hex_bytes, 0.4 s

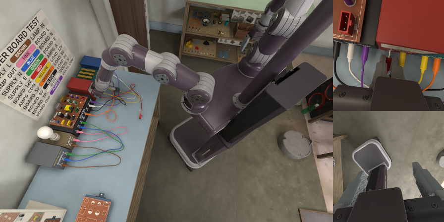R 532 646 763, 0 100 0, 97 0 24, 94. L -398 823 509, -47 88 8, 19 1 98, 12. Base. Camera 872, 3 90 44, 100 -4 0

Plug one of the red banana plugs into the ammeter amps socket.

8037F97FF8008008000007D57FE7ED800800800FF4800800800
